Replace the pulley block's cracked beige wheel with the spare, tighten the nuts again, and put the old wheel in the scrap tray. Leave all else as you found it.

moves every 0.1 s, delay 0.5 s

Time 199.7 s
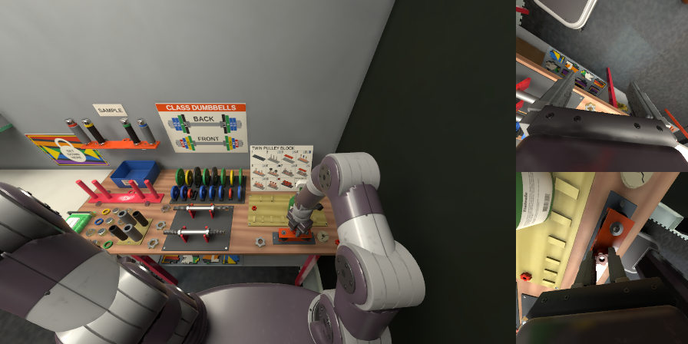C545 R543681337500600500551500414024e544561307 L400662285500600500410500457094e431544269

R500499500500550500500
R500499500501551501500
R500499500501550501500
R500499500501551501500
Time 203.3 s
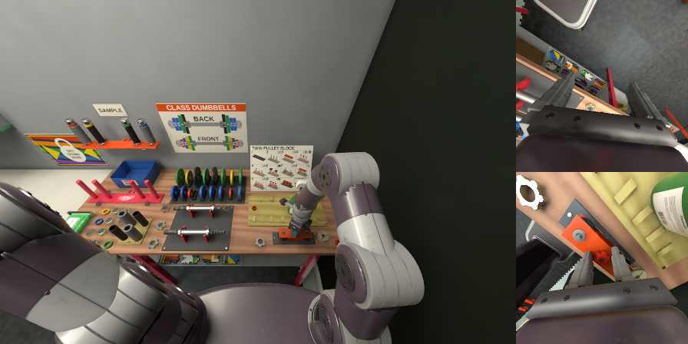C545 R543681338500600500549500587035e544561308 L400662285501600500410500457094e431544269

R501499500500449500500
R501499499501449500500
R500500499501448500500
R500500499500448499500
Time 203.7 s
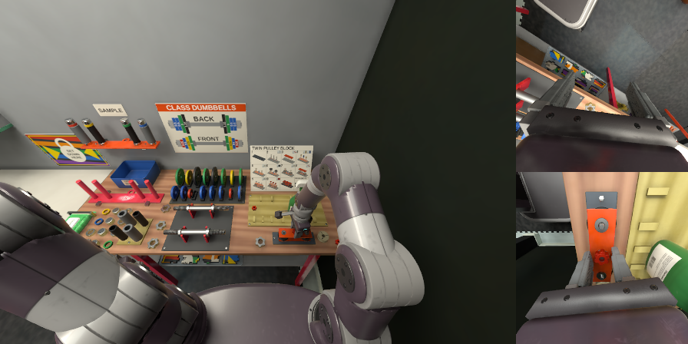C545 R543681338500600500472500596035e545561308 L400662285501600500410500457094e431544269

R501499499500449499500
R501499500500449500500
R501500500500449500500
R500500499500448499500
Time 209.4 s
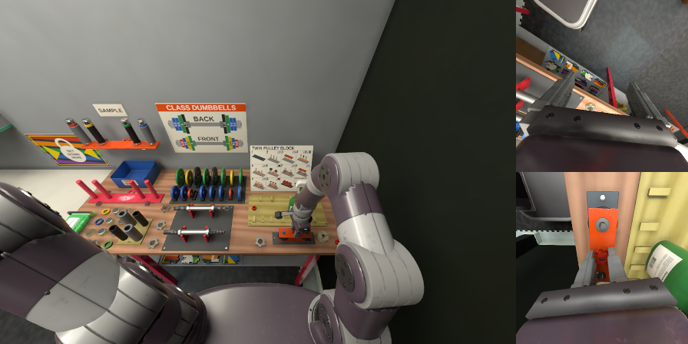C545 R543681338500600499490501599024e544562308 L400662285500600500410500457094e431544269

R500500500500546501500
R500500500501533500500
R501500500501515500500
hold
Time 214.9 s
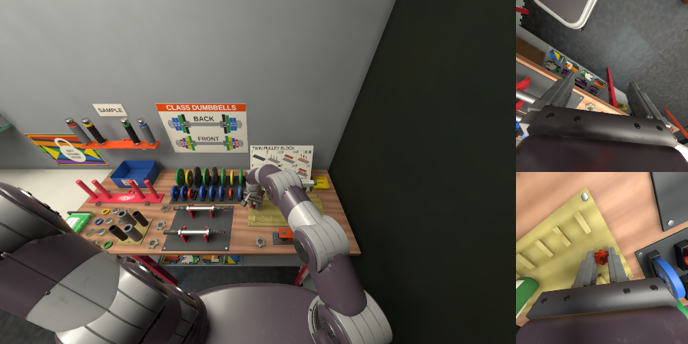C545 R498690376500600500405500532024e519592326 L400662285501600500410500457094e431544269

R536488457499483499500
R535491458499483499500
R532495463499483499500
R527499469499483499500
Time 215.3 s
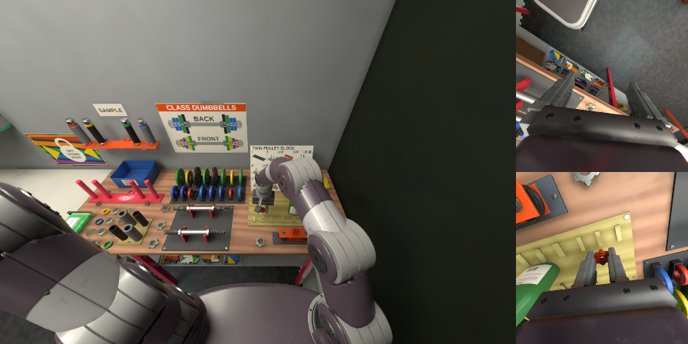C545 R509679363499600501400499507024e525574318 L400662285501600500410501457094e431544269

R517504480499483499500
R509508489499484500500
R504506495500490500500
R502502498
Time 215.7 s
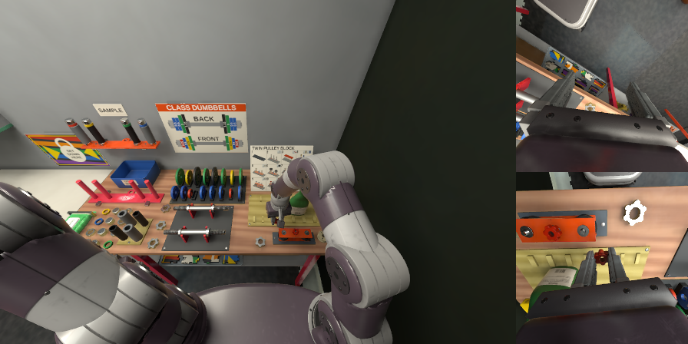C545 R524675345499600501402500481024e533562308 L400662285501600500410501457094e431544269

hold
hold
R501502500
R501505500
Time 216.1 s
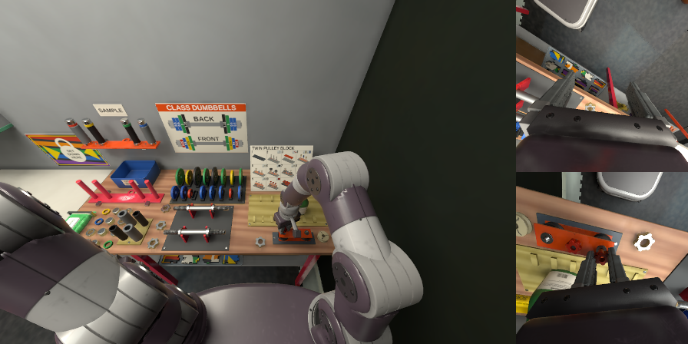C545 R530677338500600500409500458024e537559305 L400662285501600500410501457094e431544269

R501505499
R500504499500503500500
R500502499500521500500
R501500499500541500500
R501501499500549501500
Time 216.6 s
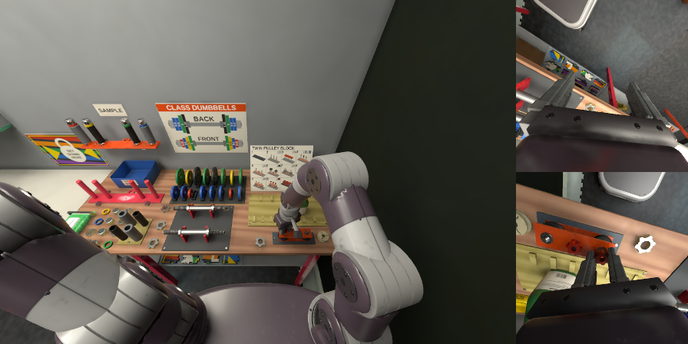C545 R530678338500600500410500457024e537560305 L400662285501600500410500457094e431544269

R501501500500550501500
R500501500500550500500
R500501499500551500500
R501501499500551501500
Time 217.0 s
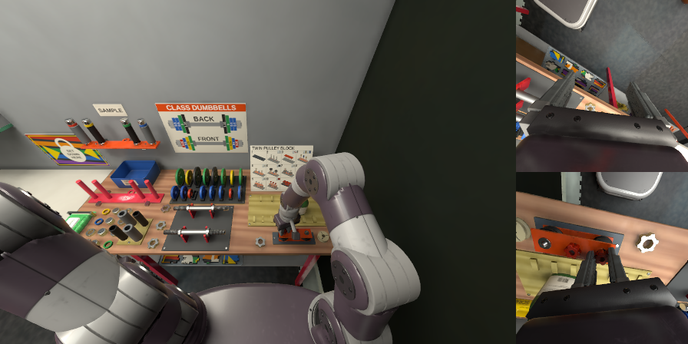C545 R530680338500600500405500470024e537561306 L400662285501600500410500457094e431544269

R501501499500550501500
R500501499500550500500
R500501499500550500500
R501501500500550501500
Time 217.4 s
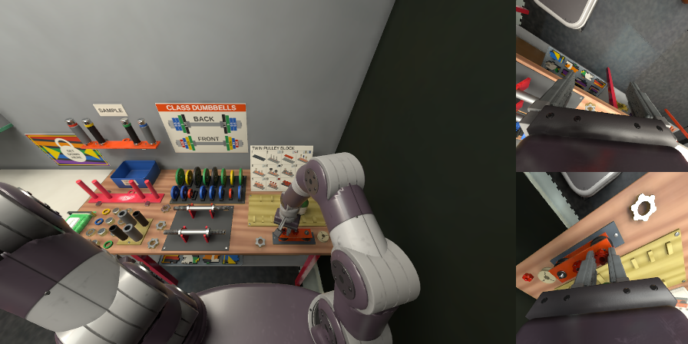C545 R530680338500600500410500544024e537561307 L400662285501600500410501457094e431544269

R501501500500551501500
R500501499500550500500
R500501499500550500500
R500501500501551501500
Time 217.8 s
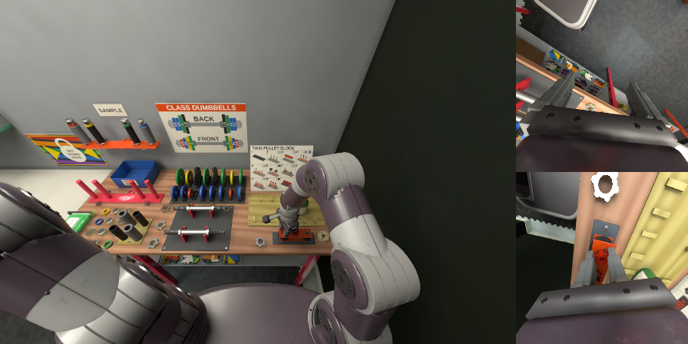C545 R530680338500600500467500594024e537561307 L400662285501600500410500457094e431544269

R501501500500547501500
R500501500500529500500
hold
hold
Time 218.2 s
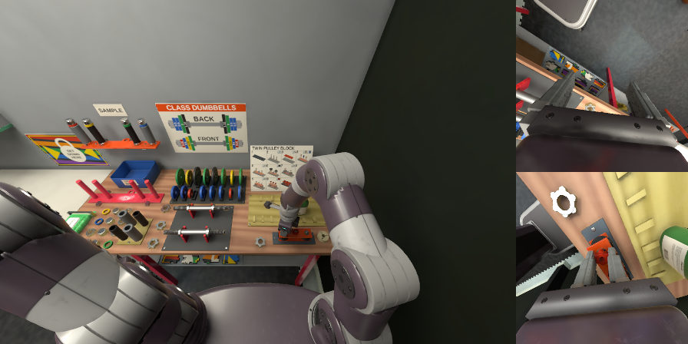C545 R530680338500600500542500591024e537561307 L400662285501600500410501457094e431544269

hold
R501501500500489501511
R501501500500476501500
R500500500501462500500
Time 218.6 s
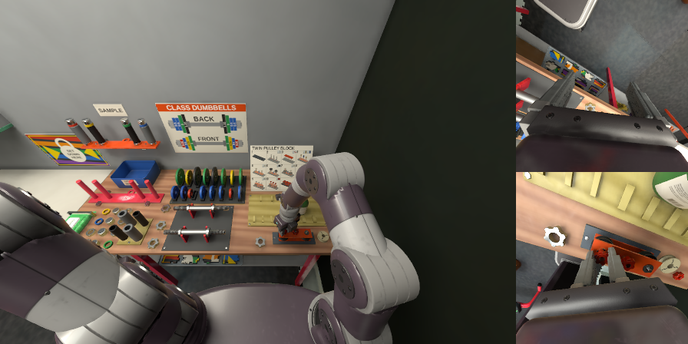C545 R530680338500600500588500548024e537561307 L400662285501600500410501457094e431544269

R500499499501451500500
R501499499500447500500
R501499499500446500500
R501499500500446500500
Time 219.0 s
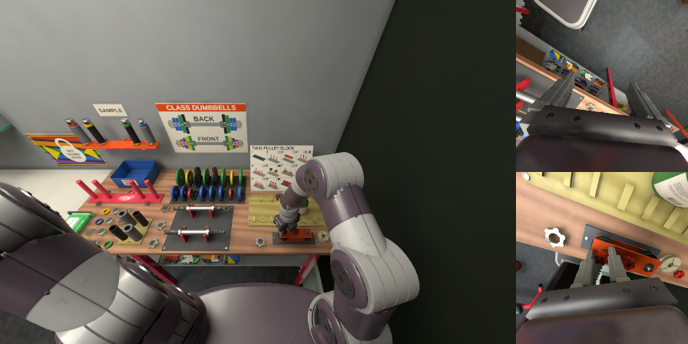C545 R530680338500600500585500553035e537562307 L400662285501600500410500457094e431544269

R500499500500446500500
R500499499500446500500
R501499499500446500500
R501500499500445500500
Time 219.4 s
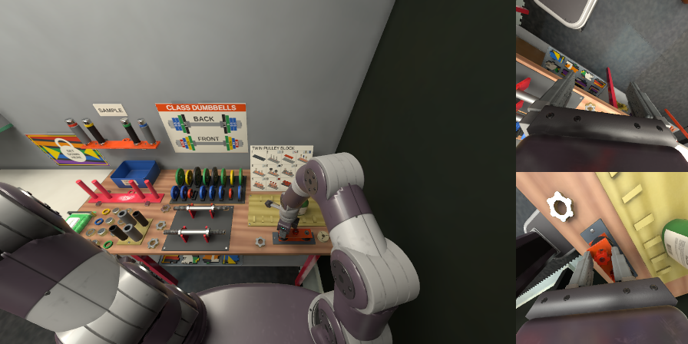C545 R530680338500600500532500595035e537562307 L400662285501600500410500457094e431544269

R501500500501446500500
R500499500501446500500
R500499499500446499500
R501499499500445499500
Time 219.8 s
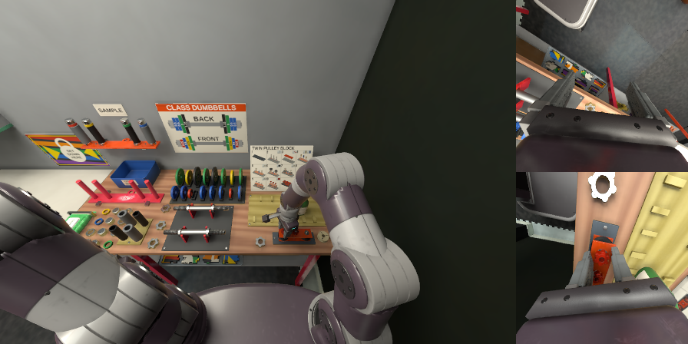C545 R530680337500600500452500588035e537561307 L400662285501600500410500457094e431544269

R501500499500446500500
R501500499500447500500
R501499499500446499500
R501499500500446499500
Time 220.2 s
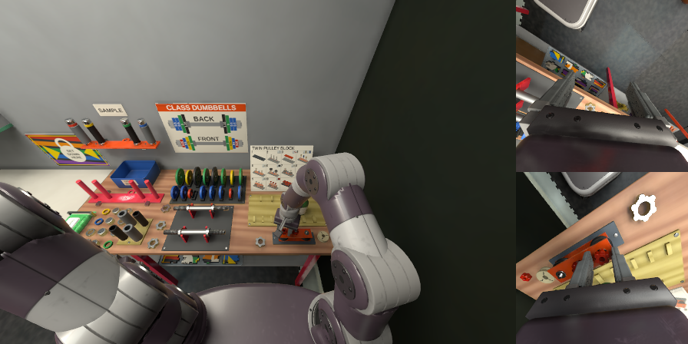C545 R530680338499600500403499524035e537561306 L400662285501600500410500457094e431544269

R500499500500446500500
R500499500500446500500
R501499499500446500500
R501500499501446500500
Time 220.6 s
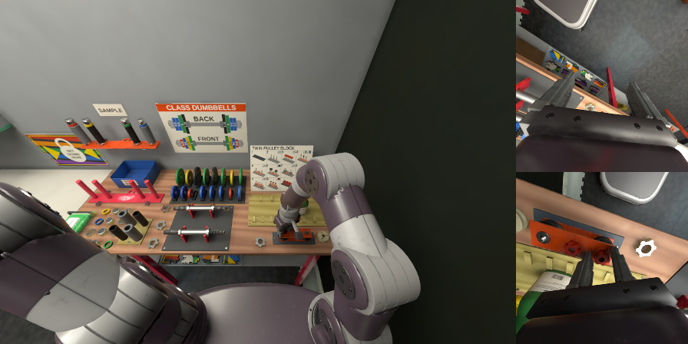C545 R530680337500600500417500444035e537561307 L400662285501600500410500457094e431544269

R501500499501446500500
R501499499500446500500
R500499499500449500500
R500499500500465500500
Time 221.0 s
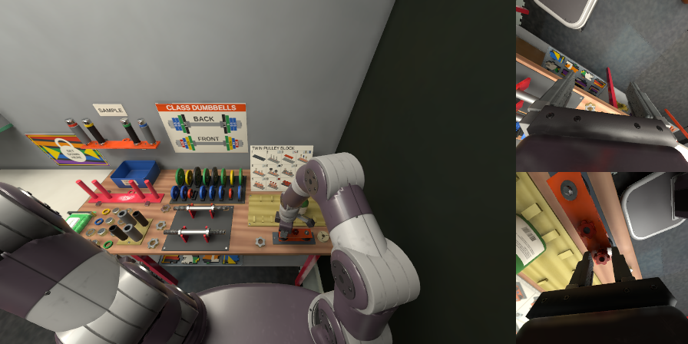C545 R530680338500600500485500401035e537561307 L400662285501600500410500457094e431544269

R501500500500483500500
R501500500500494500500
hold
R500499499501500500500
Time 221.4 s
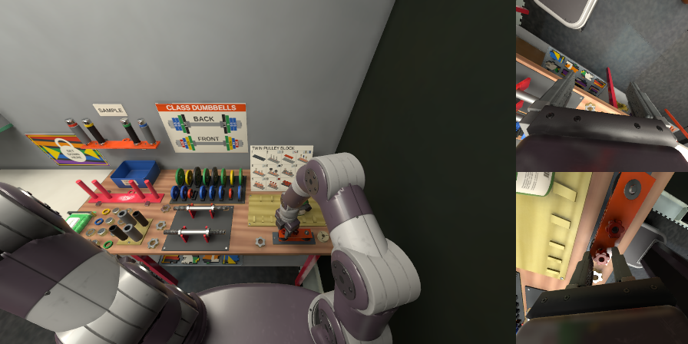C545 R530680337500600500563500422035e537561307 L400662285501600500410500457094e431544269

hold
R501499499500500500500
hold
R501500500500500500465
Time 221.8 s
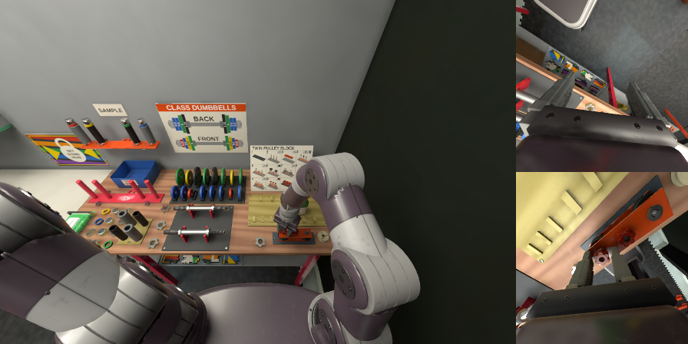C545 R530680338500600500586500448035e537562307 L400662285501600500410500457094e431544269

hold
hold
hold
R500500499500502500500
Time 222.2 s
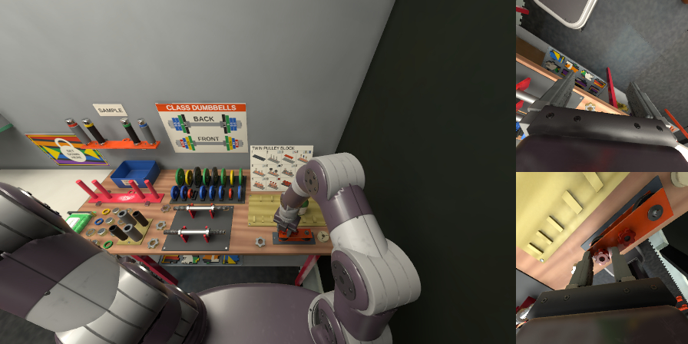C545 R530680338500600500586500449035e537561306 L400662285501600500410500457094e431544269

R500500499500512500500
R501500499500524500500
R501500499500536501500
R501500499500546501500
R500500499500549500500
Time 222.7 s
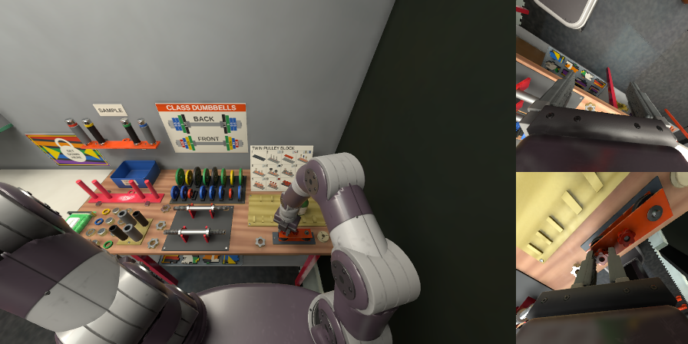C545 R530680338500600500586500449024e537561307 L400662285501600500410500457094e431544269

R500500500500550500500
R500500500500551501500
R501500500500551501500
R500500500500551501500
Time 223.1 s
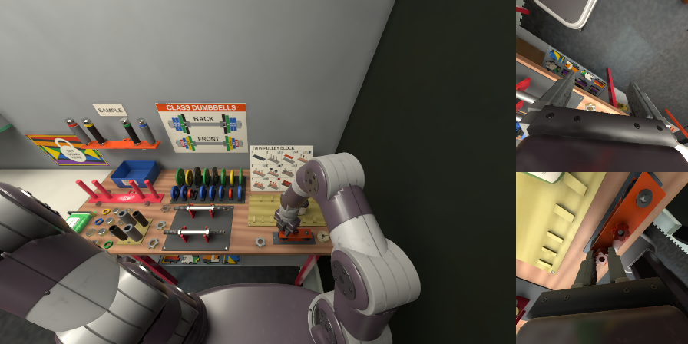C545 R530680338500600500563500422024e537561306 L400662285501600500410500457094e431544269

R500500500500550501500
R500500500500550501500
R500500500500551501500
R500500500500550500500
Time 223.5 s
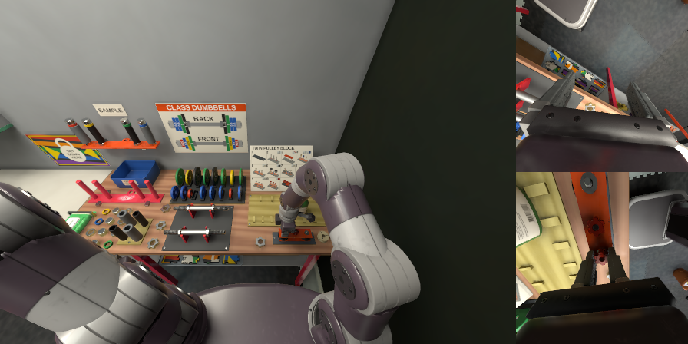C545 R530680338500600500492500400024e537561307 L400662285501600500410500457094e431544269

R500500500501550500500
R501500499501550501500
R501500500501550501500
R501500500500551501500
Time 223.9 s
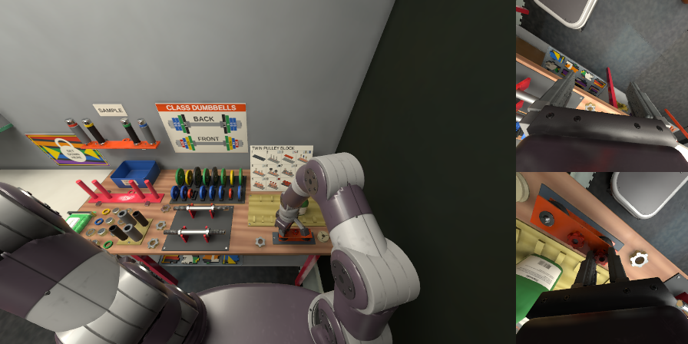C545 R530680338500600500424500435024e537561307 L400662285501600500410500457094e431544269

R500500500500551500500
R500500500500550500500
R501500500501550500500
R501500499501551501500
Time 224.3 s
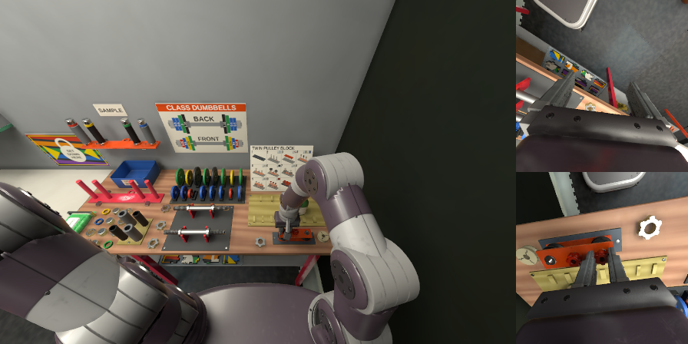C545 R530680338500600500400500506024e537561307 L400662285501600500410501457094e431544269

R501500500501550501500
R501500500500550500500
R501500500500550500500
R501500499500551500500
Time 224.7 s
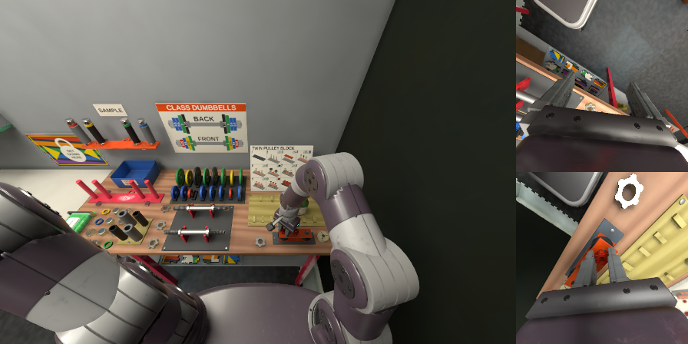C545 R530680338500600499433501574024e537562307 L400662285501600500410500457094e431544269

R501500499500550500500
R501500499500550500500
R501500499500546500500
R501500499500529500500
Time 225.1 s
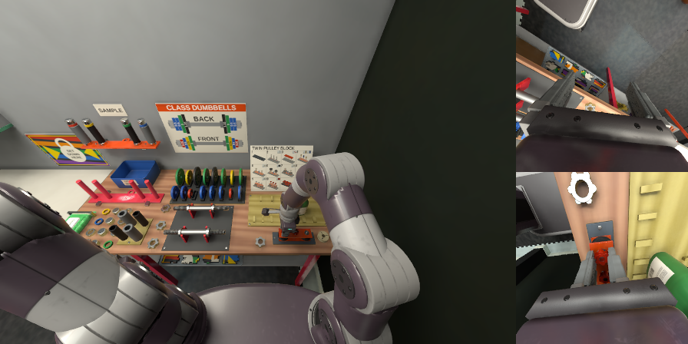C545 R530680338500600500504500600024e537562307 L400662285501600500410501457094e431544269

hold
hold
R500500499500500500500
hold
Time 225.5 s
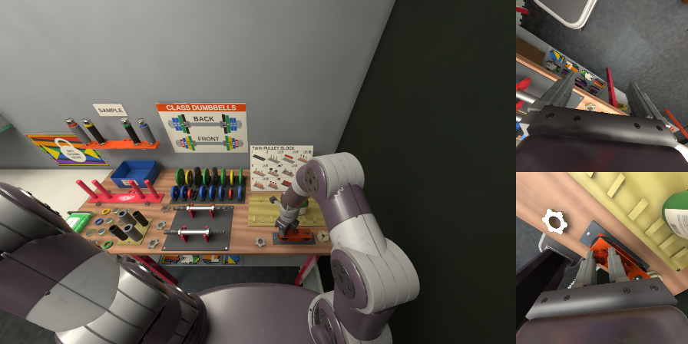C545 R530680338500600500573500568024e537561307 L400662285501600500410500457094e431544269

R501500499500498500511
R501500500500489500500
R500499500500477500500
R500499500500463500500
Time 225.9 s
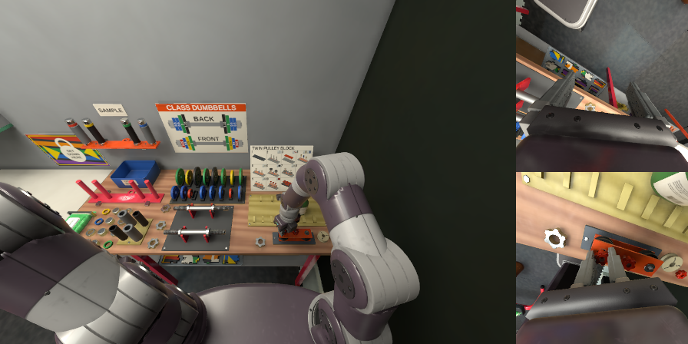C545 R530680338500600500588500548024e537561307 L400662285501600500410500457094e431544269

R501499499500452500500
R501499499500447500500
R501499500500447500500
R500500500500446500500
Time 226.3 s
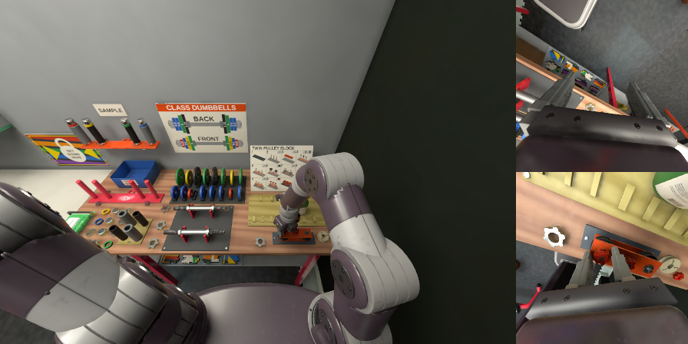C545 R530680338500600500584500554035e537562307 L400662285501600500410500457094e431544269

R500500499500446500500
R501499499500446500500
R501499500501446500500
R501500500501447500500
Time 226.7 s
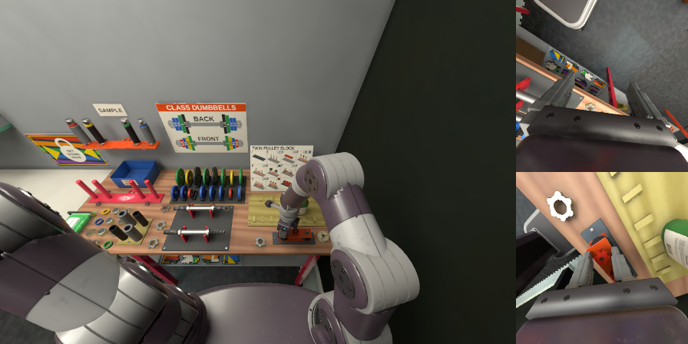C545 R530680337500600500532500595035e537561307 L400662285501600500410500457094e431544269

R501500499500446500500
R500499499500446499500
R500499499500446499500
R501500499500446500500
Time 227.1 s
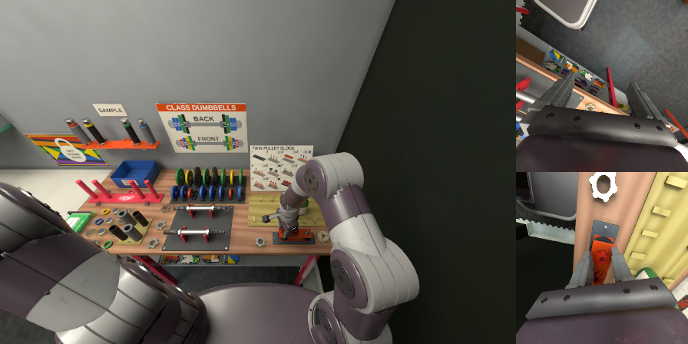C545 R530680337500600500451500587035e537562307 L400662285501600500410500457094e431544269

R501500500500446500500
R501499499500446499500
R501499499500446499500
R500499499500446500500
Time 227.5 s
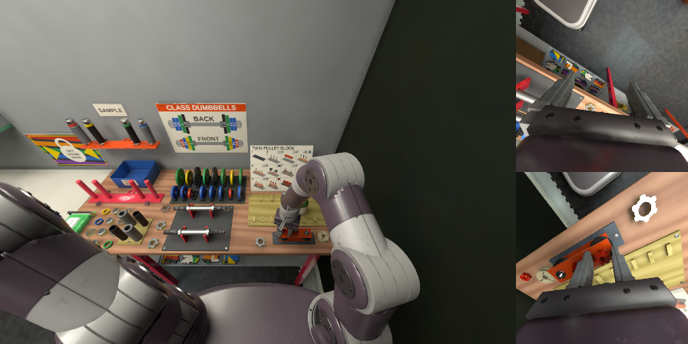C545 R530680338500600501403500523035e537561307 L400662285501600500410500457094e431544269

R500500500500446500500
R501500500500446500500
R501499499500446500500
R501499499501446500500
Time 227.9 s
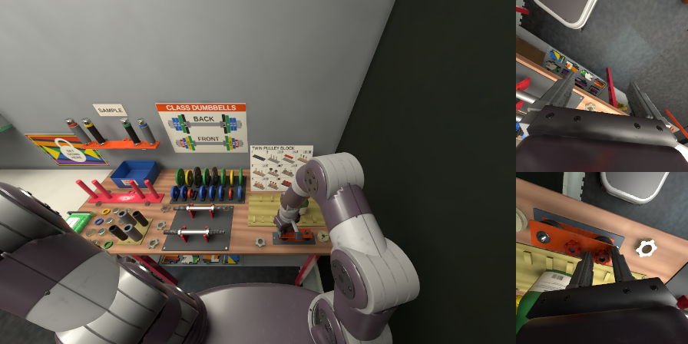C545 R530680337500600500417500444035e537561307 L400662285501600500410500457094e431544269

R501499500501446500500
R500499500500446499500
R500500499500450499500
R501500499500466500500
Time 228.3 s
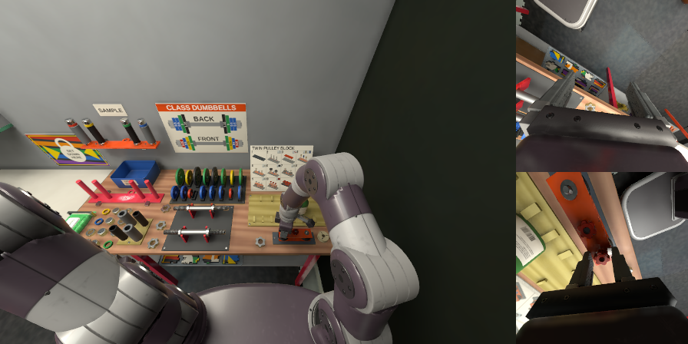C545 R530680338500600500486500401035e537562307 L400662285501600500410500457094e431544269

R501499499500483500500
R501499500500493500500
hold
hold
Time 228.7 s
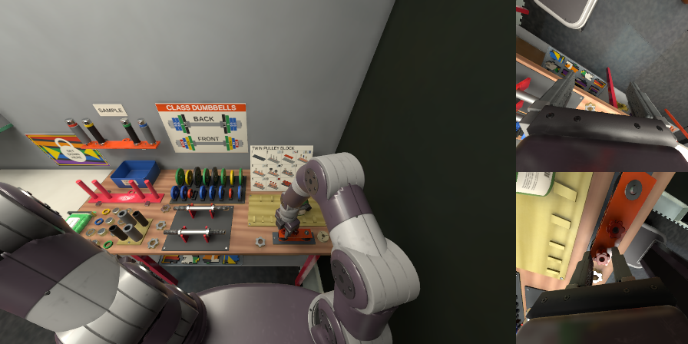C545 R530680338500600500564500423035e537562307 L400662285501600500410500457094e431544269

R500499499501501501465
hold
R501500499500500500500
hold
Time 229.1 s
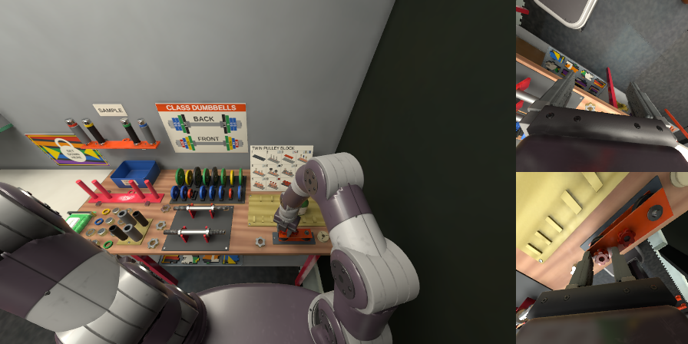C545 R530680338500600500586499449035e537562307 L400662285501600500410500457094e431544269

R501500499500502500500
R501500499500512500500
R501500499500524500500
R501500499500536500500
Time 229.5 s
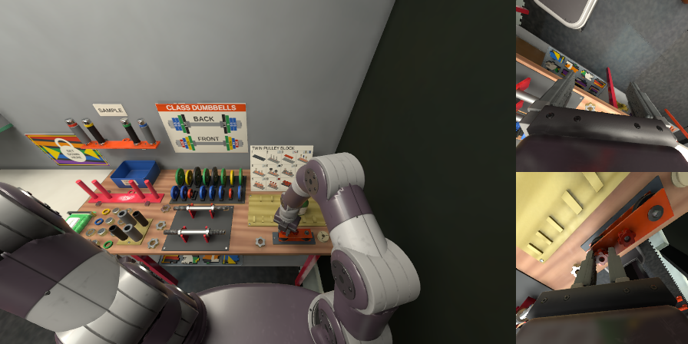C545 R530680338500600501586501449024e537561307 L400662285501600500410500457094e431544269

R501500499499545500500
R501500499499549500500
R500500499500551500500
R500500499500551500500
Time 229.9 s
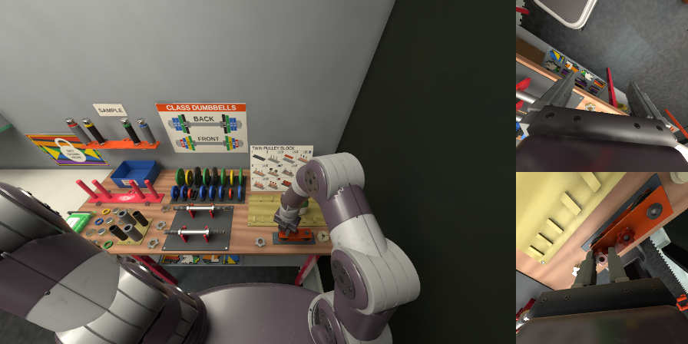C545 R530680338500600500582500442024e537561307 L400662285501600500410500457094e431544269

R501500499500550501500
R501500499500551501500
R500500499500551501500
R500500500500551501500
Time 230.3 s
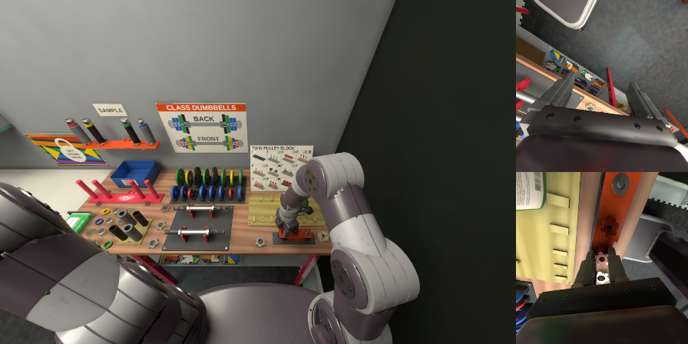C545 R530680338500600500531500405024e537561307 L400662285501600500410500457094e431544269

R500500500500550501500
R500500500500551501500
R500500500500551501500
R500500500500550501500
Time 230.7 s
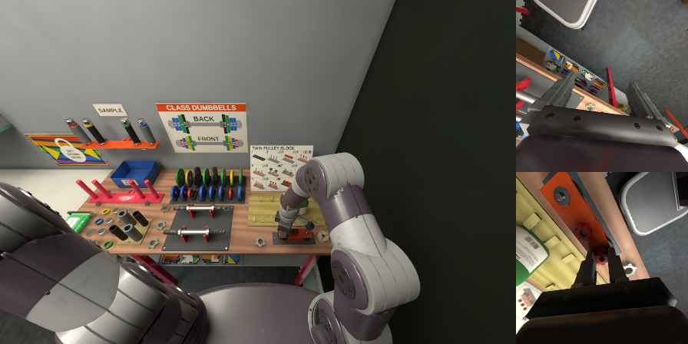C545 R530680337500600501455501411024e537561307 L400662285501600500410500457094e431544269

R500500500500550501500
R500500500501550501500
R500500500501551501500
R500500500501550501500
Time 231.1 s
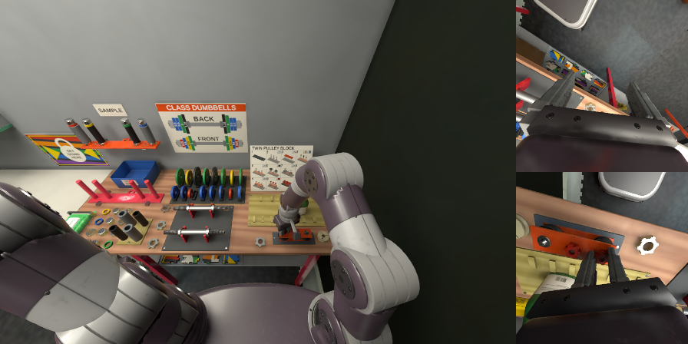C545 R530680338501600500405501469024e537562307 L400662285501600500410500457094e431544269

R501500500501550501500
R501500500500550501500
R500500500500550500500
R500500500501550500500
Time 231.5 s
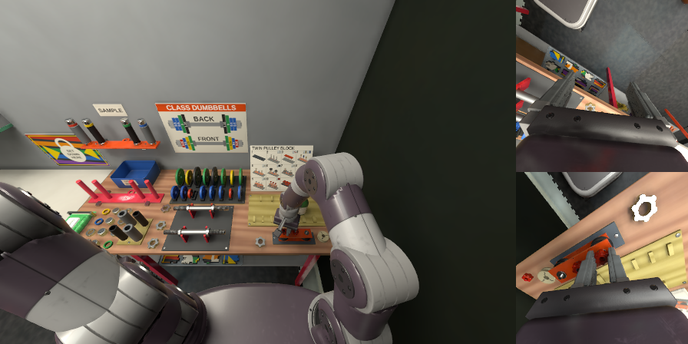C545 R530680338500600500410501544024e537562307 L400662285501600500410500457094e431544269

R501500500501550500500
R501500500500551500500
R501500500500551500500
R501500499501551500500
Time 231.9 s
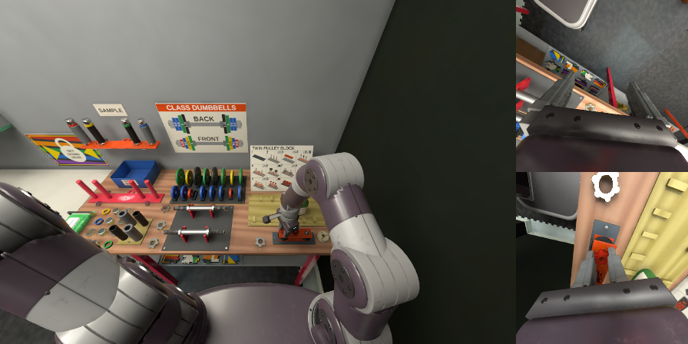C545 R530680338500600499467500594024e537562307 L400662285501600500410501457094e431544269

R501500499501547500500
R501500500500528500500
R501500500500510500500
hold
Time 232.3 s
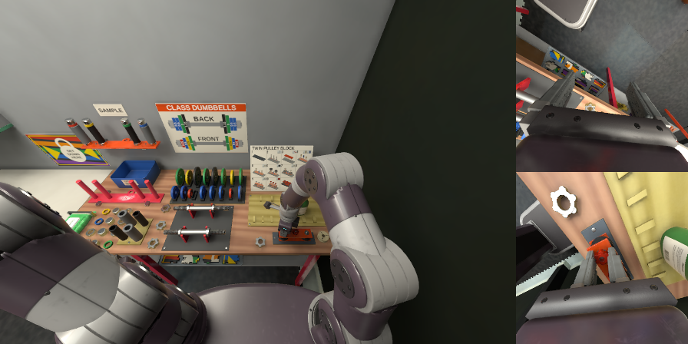C545 R530680338500600499542501591024e537562307 L400662285501600500410501457094e431544269

hold
R501500499500489499511
R501500499500476499500
R501500500501462500500
